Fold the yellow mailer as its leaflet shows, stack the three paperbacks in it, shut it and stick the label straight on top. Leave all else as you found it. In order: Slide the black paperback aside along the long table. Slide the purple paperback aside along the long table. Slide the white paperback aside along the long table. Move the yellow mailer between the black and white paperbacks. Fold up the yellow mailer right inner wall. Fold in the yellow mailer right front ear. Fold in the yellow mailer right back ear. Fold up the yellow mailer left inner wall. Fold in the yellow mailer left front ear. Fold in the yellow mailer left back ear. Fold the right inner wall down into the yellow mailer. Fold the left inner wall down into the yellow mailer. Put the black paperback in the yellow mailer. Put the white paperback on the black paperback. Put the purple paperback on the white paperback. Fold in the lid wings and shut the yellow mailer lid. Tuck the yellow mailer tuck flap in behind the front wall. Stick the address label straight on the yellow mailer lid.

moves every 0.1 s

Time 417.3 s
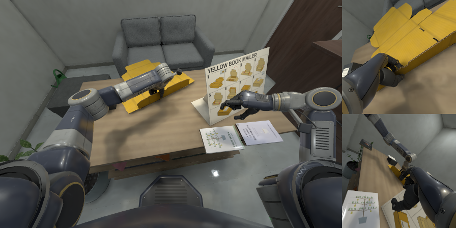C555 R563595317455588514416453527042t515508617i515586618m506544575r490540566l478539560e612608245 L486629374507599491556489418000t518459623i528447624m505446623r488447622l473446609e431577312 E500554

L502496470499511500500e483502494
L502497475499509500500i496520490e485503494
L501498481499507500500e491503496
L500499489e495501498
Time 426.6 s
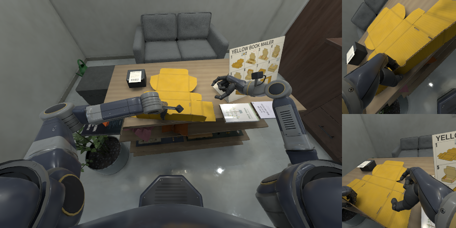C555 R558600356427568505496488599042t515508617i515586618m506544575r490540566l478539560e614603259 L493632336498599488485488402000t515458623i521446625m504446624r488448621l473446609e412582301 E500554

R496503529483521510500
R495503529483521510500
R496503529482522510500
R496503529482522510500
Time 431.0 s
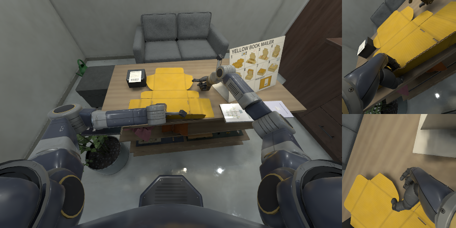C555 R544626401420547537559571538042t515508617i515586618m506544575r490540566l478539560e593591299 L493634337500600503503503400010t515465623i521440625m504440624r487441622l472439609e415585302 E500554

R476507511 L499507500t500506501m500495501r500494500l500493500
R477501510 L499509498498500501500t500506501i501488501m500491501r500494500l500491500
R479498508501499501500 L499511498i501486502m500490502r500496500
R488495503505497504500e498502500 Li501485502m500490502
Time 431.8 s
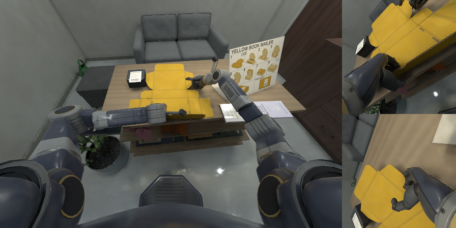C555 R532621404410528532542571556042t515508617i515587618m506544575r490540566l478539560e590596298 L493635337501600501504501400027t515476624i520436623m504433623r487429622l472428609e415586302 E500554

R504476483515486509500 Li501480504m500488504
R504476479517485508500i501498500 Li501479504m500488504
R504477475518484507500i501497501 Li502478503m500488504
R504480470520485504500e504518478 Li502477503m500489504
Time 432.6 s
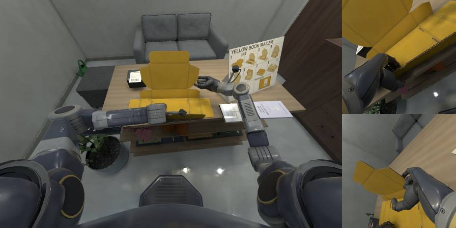C555 R536604377400508500502525597042t515508617i515587619m506544575r490540566l478539560e592615276 L493634337501600502504502400031t515477624i521432625m504430625r487429622l472428609e415586303 E500554

R501503456524494497500 Li501477502
R501509458519496496500e484522462 Li501478501
R501512461514497495500e484518465 Lm500489503
R500514466510497495500e481515470
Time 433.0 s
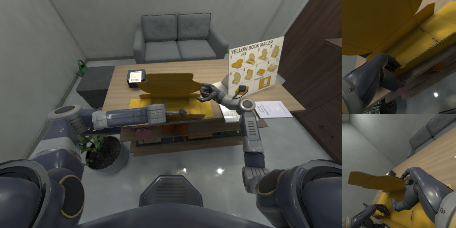C555 R538608358401515498497495600042t515508617i515585619m506544575r490540566l478539560e584626259 L493634337501600502504502400033t515477624i521429626m504429626r487429622l472428609e415586303 E500554

R499516471507498495500e480512475
R499517476505498496500 Lm500490503
R498516481503498497500i501496499 Li500482500
R498510490 Lm501491503
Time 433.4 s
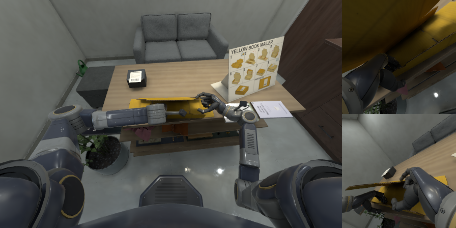C555 R538614346402520498495486599041t515508617i515584618m506544575r490540566l478539560e575630249 L493634338501600502504502400035t515477624i521426626m504429626r487429622l472428609e415586303 E500554

R498504497i500498499m500499499 Li500485500
Li500490500
R498501501500499500500 Li500492500m500491503
Ri500500501 Li500493501
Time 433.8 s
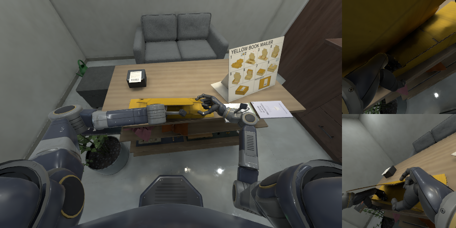C555 R538615345402521497494486599040t515508617i515583617m506543574r490540566l478539560e574631248 L493634338501600503504503400036t515477624i522422626m504430625r487429622l472428609e415586303 E500554

Li499495501
Ri500501501 Li499496501
Li500497501
Ri500501500 Li500498501
Li500499500
Ri500501500 Li500500501
Rm500501500 Li500501500
Li500502500
Li500503500
Li500503500m500491502
Rm500500501 Li500504500
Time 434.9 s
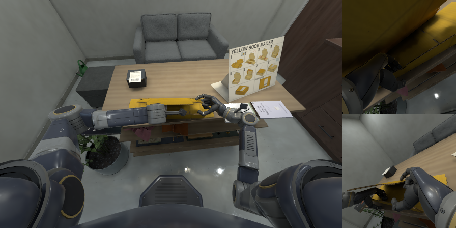C555 R538615345402521497494485599042t515508617i515585619m506544574r490540566l478539560e574631248 L493634338501600503504503400035t515477624i521425626m504430626r487429622l472428609e415586303 E500554

Li500505500
Li500506499
Li500506499m499493502
Li499507499m499494502
Li499507500
Rm500499500 Li500508500
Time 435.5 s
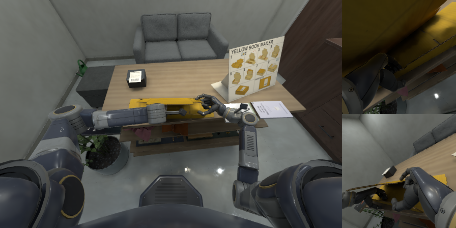C555 R538615345402521497494485599041t515508617i515585619m506543575r490540566l478539560e574631248 L493634339501600503504503400034t515477624i521427626m504428625r487429622l472428609e415586302 E500554

Li500509500m500494503
Li500509499
Lm500495502
R498501501 Li499509498
hold
Rm500501500 Li499509498m500495502
Li500510498
hold
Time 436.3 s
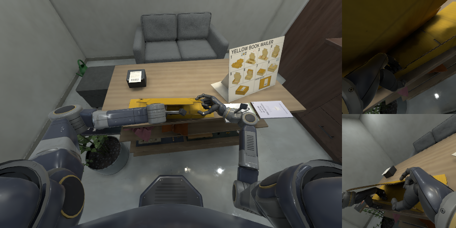C555 R538615345402521497494485599042t515508617i515585619m506544574r490540566l478539560e574631248 L493634339501600503504503400032t515477624i521432625m504429625r487429622l472428609e415586302 E500554

R498500503 Lm499496502
R498493512497500501500 Lm499497503
R497484524494500503500 Li500501500
R496480541489501505500 Li500499500m499498503
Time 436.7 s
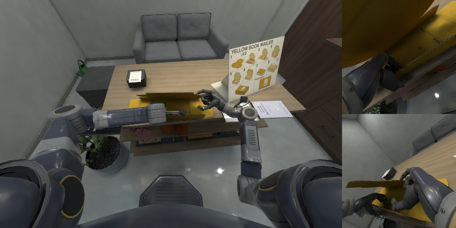C555 R538611350402519497495489599042t515508617i515585619m506544574r490540566l478539560e579629252 L493634339500600503504503400030t515477624i521437624m504428625r487429622l472428609e415586303 E500554

R495479555484503507500 Li500498501
R495484560477505507500e530470552 Li500496501m500499503
R499491555475505505500t500503497i500497495e525467548 Li500495501
R517496532486504501500t500504500i500497500l501500499 Li500494501
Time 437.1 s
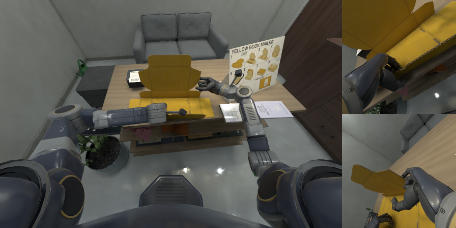C555 R537604375400509497499521598039t515510616i515583616m506544574r490540566l478539560e592616273 L493634338500600503504503400030t515477624i521436624m504428625r487429622l472428609e415585302 E500554

R535499508499501496500t501511499i501490499m500500497r500500498l501500498 Li500493502m499500504
R534502499510497489500t501518496i502482496r500500497l501500497 Li500492502
R523503501518494484500t501519495i502481494m500500497r500500497 Li500492502m499500504
R513504503521493482500t501517495i502485495m500500497r500500497l501500497 Lm500501503
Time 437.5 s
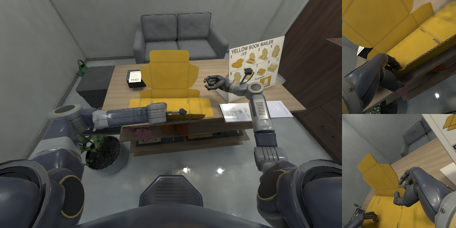C555 R551606375404527495495503600010t516529612i517564612m506544571r490540563l479539557e596612276 L493634338500600503504503400033t515477624i521430626m504428626r487429622l472428609e415585303 E500554

R509504503521492481500t500488495i499512495m500500503r500500503l500500502
R507504502521492481500t499484496 Lm500501502
R506504502521492481500t500490496i499509497r500500502e505492505 L498513495496500500500i500497500
R505505502521492481500t500496498i499504499m500500501r500500501l500500501e505493504
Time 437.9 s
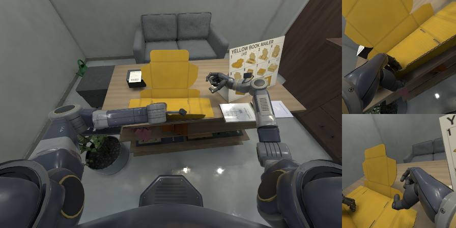C555 R554609376415552496482478596027t516518608i516576608m506544574r490540566l479539559e598609279 L493634338500600503504503400033t515477624i521430626m504429626r487429622l472428609e415585302 E500554

R505505501521492481500e503495503
R504505500521492481500e502497502 Lm499501502
R504505500521491481500t500499500e502497501 Li500498500
R503507499521490481500e502497501
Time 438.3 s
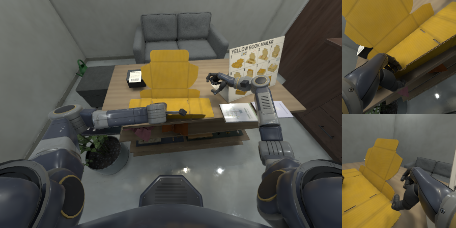C555 R557612377433574507460457581029t516517607i516578608m506544574r490540566l479539559e599607280 L493634338500600503504503400033t515477624i521428626m504429626r487429622l472428609e415585302 E500554

R503507497520489481500 Li500499500m500502502
R504507494518488481500
R504509492516487481500 Li501500500
R504510487512484481500 Li500501500
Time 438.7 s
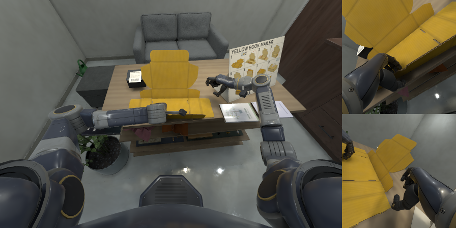C555 R560617375454587520434452558030t516516607i516578608m506544574r490540566l479539559e600606279 L493634338500600503504503400033t515477624i521428625m504429626r487429622l472428609e415586302 E500554

R504511481507481480500 Lm500502501
R505512475501479481500
R504514471495479483500 Li500501500
R503516473492481484500e508484508 Li500502500
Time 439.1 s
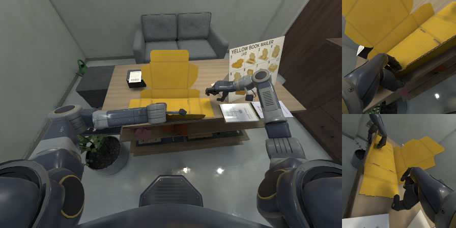C555 R564624363478597510407476528030t516516607i516578608m506544574r490540566l479539559e604602281 L493634339500600503504503400033t515477624i521429625m504430625r487429622l472428609e415586302 E500554

R501520478492484485500e506486508
R499523487495491489500
R497522495498497494500
R497513498499499497500 Li500503500
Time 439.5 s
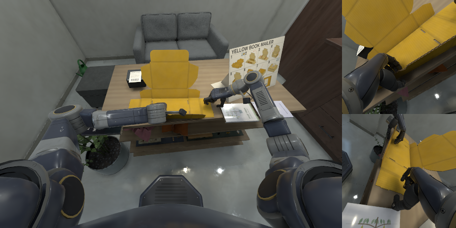C555 R564633358491600502402491518030t516516607i516578608m506544574r490540566l479539559e605600282 L493634338501600503504503400033t515477624i521429625m504430625r487429622l472428609e415586302 E500554

hold
R499500500
hold
Li499504499m499502501
hold
R499500500
Li500504500
hold
R499500500 Li500505500m500502502
hold
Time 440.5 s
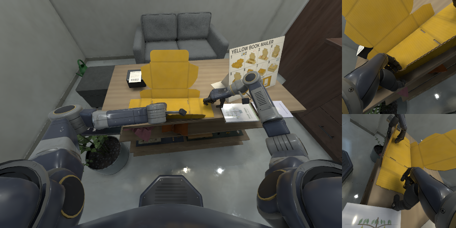C555 R564634358492600502402491517030t516516607i516578608m506544574r490540566l479539559e604600282 L493634339501600504504503400032t515477624i521429626m504430625r487429622l472428609e415586302 E500554

hold
R495505502
R491511505500501499500 Lm500501501
R492511503 Li500505499
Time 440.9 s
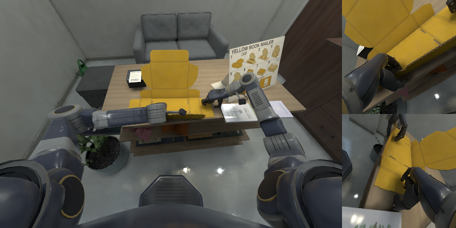C555 R562637359492600501402492518030t516516607i516578608m506544574r490540566l479539559e603600283 L493634339501600504504503400032t515477624i521430626m504430625r487429622l472428609e415586302 E500554

R495508501
R495506499 L498512494
R494503498 Lm500501501
R492502498
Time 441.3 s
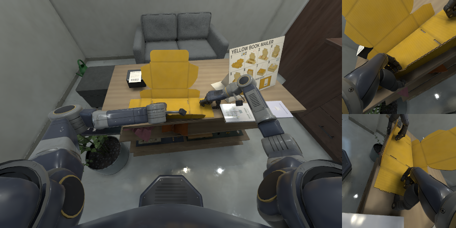C555 R560639359493600502402492518029t516516607i516578608m506544574r490540566l479539559e602602283 L493634339501600503504503400032t515477624i521430625m504430625r487429622l472428609e415586302 E500554

R490501499 Li500506499
R492498499500500501500 Lm500500501
R494495499500500503500
R495490499501500505500
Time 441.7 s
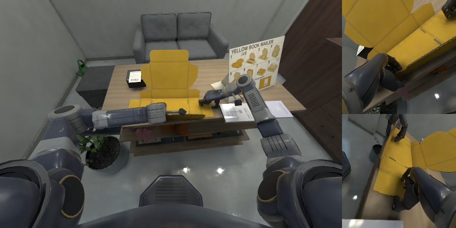C555 R558637359490600502402490518032t515514608i516578608m506544574r490540566l479539559e601602283 L493634339501600503504503400032t515477624i521430625m504431625r487429622l472428609e415586302 E500554

R494487499501500504500
R491485499500500498500
R487485499498500492500t501503499
R484485499497500488500t501504498 Li500505500m500498502
